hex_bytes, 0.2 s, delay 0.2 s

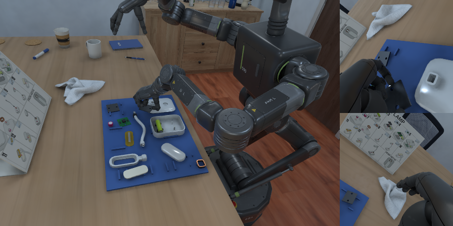R -131 299 878, 0 100 0, -96 0 -27, 96, tips 15 -12 123, 21 106 124, 4 106 125, -13 107 122, -28 104 102. L -49 576 754, 1 100 3, 94 0 -34, 28, tips 16 -18 107, 17 -77 108, 6 -44 67, -10 -41 59, -22 -41 54. Base. Camera 626, 5 62 78, 100 -8 0

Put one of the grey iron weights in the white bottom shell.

8047FE7FE8008008000008008008008008008008008008008008008008008008008709D48077C581AB4DDF37FE7E88017FA80F8018008008007F37FE7F17FD7F37E4800800800
